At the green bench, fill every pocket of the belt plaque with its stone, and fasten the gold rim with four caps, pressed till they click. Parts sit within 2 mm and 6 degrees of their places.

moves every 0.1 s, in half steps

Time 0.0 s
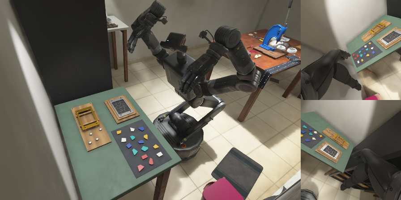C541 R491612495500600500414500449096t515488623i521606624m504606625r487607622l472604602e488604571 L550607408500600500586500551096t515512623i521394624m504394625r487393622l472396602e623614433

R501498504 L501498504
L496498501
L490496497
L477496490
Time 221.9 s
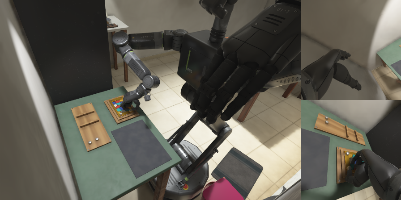C541 R480680439497600500400497498010t517529607i518565608m506543574r490541563l478540557e464606500 L533543310500600500585500552096t515512623i521394624m504394625r487393622l472396602e611539349

R462480452t500501499r500500502
R443484427r500500502
R430492412r500500502l501500501
R424496402
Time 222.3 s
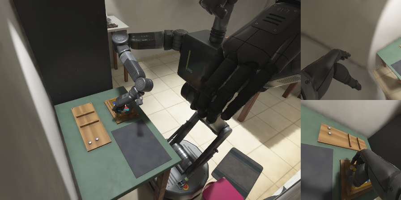C541 R470677426497600501400497498009t517530606i518565608m506543574r490540565l478540558e465603493 L533543310500600500585500552096t515512623i521394624m504394625r487393622l472396602e611539349

R423498400
R423498400l500499501
R424504402498500501500
R427510407
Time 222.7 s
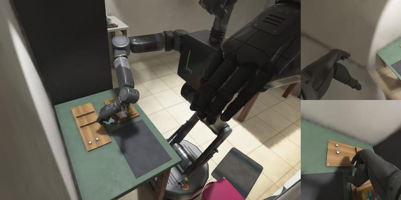C541 R454677404498600501400498498009t517530606i518565608m506543574r490540566l479539559e467604479 L532544310500600500585500552096t515512623i521394624m504394625r487393622l472396602e611539349

R440516424
R456518444
R474518469
R490514489
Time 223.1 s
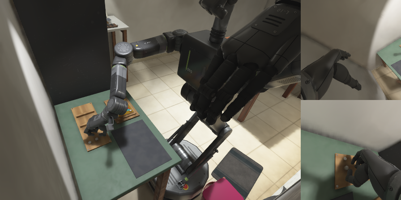C541 R444681391497600500400497498009t517530606i518565608m506543574r490540566l478539560e472607468 L532544310500600500585500552096t515512623i521394624m504394625r487393622l472396602e612539349

R500508502
hold
hold
hold
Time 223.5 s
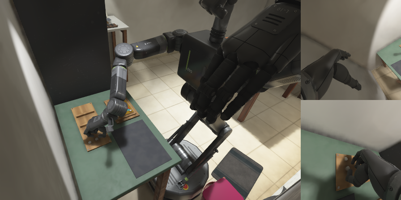C541 R444682391497600500400497498009t517530606i518565608m506543574r490540566l478539560e472608467 L532543310500600500585500552096t515512623i521394624m504394625r487393622l472396602e612539349

R500506502
R500514502
R500518502
R501514504
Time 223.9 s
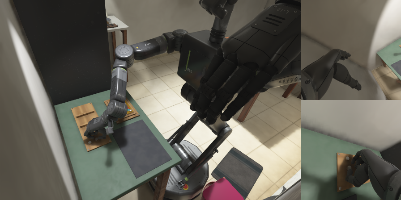C541 R444685391497600500400497498009t517530606i518565608m506543574r490540566l478539560e472610467 L532544310500600500585500552096t515512623i521394624m504394625r487393622l472396602e612539349

R501508504
R501504502
hold
R501500502
Rt500502500i500497500
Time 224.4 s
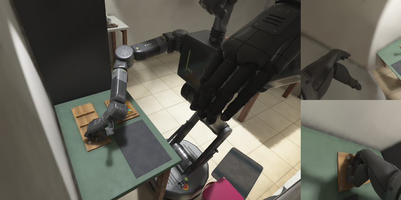C541 R444686391497600500400497498008t517530606i518565608m506543574r490540566l478539560e473611467 L532543310500600500585500552096t515512623i521394624m504394625r487393622l472396602e612539349

Rt500504500i501495500
hold
Rt500503500i501495500
Ri500495500
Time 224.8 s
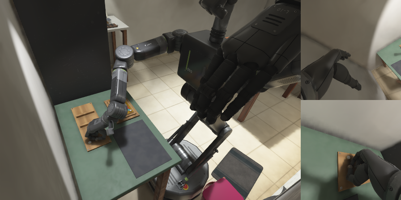C541 R444686391497600500400497498003t517534606i518560608m506543574r490540566l478539560e473611467 L532543310500600500585500552096t515512623i521394624m504394625r487393622l472396602e612539349

Ri500497500
Rt500500499i500498498r500500499
Rt501503498i501496497m500500497r500500497l501501498
Rt501505497i501494496
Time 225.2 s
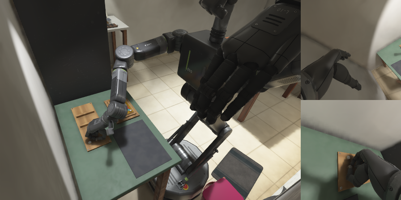C541 R444686391497600500400497498003t518533606i518559608m506543572r490540565l479539559e473611467 L532544310500600500585500552096t515512623i521394624m504394625r487393622l472396602e612539349

Ri501495497m500500497r500500497l501501497
Rt500507497i501493497m500500497r500500497l501500497
Rm500500497
Rm500500497r500500497l500500498
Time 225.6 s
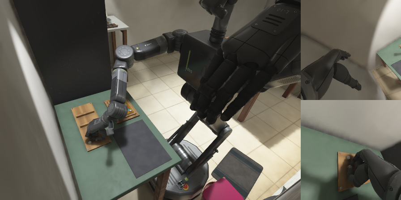C541 R444686391497600500400497498002t518533606i518559608m506543569r490540561l479539555e473611467 L532544310500600500585500552096t515512623i521394624m504394625r487393622l472396602e612539349

Rm500500497r500500497l500500498
R500492502
R501482502m500500497r500501497l500501498
R502468511
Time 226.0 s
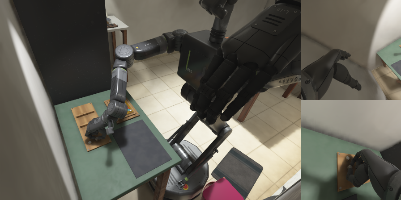C541 R444685391497600500400497498002t518533606i518559608m506543566r490540559l479540553e472610467 L532544310500600500585500552096t515512623i521394624m504394625r487393622l472396602e612539349

R503458523
R504456546m500501498r500501498l500501498
R507462576
R509474601
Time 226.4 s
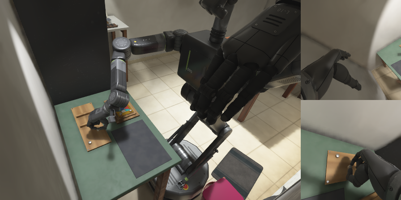C541 R445676402497600500400497498003t518533606i518559608m506544563r490542556l478541551e468604476 L532544310500600500585500552096t515512623i521394624m504394625r487393622l472396602e612539349

R511488618m500501499r499502499
R512496624
R512500624
R512498622
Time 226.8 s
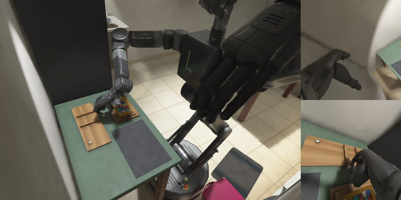C541 R447676427496600500400496498003t518533606i518559608m506545563r490543556l478541551e464601499 L532543310500600500585500552096t515512623i521394624m504394625r487393622l472396602e612539349

R514498623
R512500622
R513504620e524488608
R512508608e528492599
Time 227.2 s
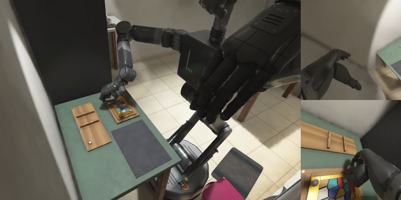C541 R450676452497600500400497498003t518533606i518559608m506545563r490543556l478541551e467599523 L532543310500600500585500552096t515512623i521394624m504394625r487393622l472396602e611539349

R509510582
R508512555
R504510526
R500506508
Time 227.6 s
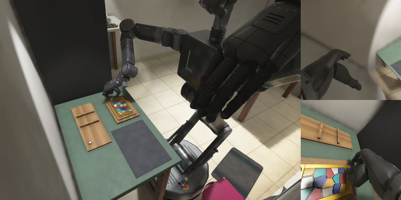C541 R451679462497600500400497498003t518533606i518559608m506545563r490543556l478541551e471599535 L533543311500600500585500552096t515512623i521394624m504394625r487393622l472396602e612539349

hold
hold
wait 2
R500500500
R500504500
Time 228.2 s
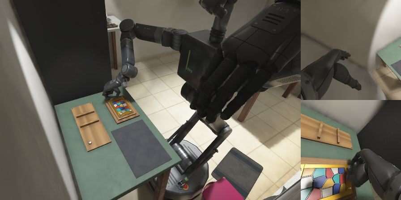C541 R451679462497600500400497498003t518533606i518559608m506545563r490543556l478541551e471600535 L532543311500600500585500552096t515512623i521394624m504394625r487393622l472396602e612539349

R500508500
R500508500
R502508500
R501508502
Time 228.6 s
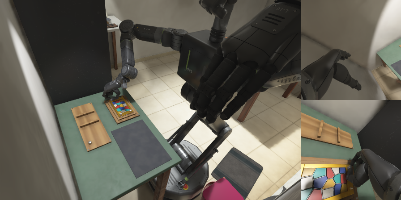C541 R451681461497600500400497498003t518533606i518559608m506545563r490543556l478541551e471600534 L532543310500600500585500552096t515512623i521394624m504394625r487393622l472396602e612539349

hold
R500502500
hold
hold
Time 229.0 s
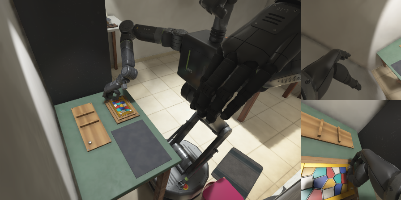C541 R451681462497600500400497498003t518533606i518559608m506545563r490543556l478541551e471601534 L533543311500600500585500552096t515512623i521394624m504394625r487393622l472396602e612539349

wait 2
R502502500t500508496i502491495m500500501r500500501
R501506502t501514492i503486491r500499501l500500501
R501512502t501518490i504482488
R501518502
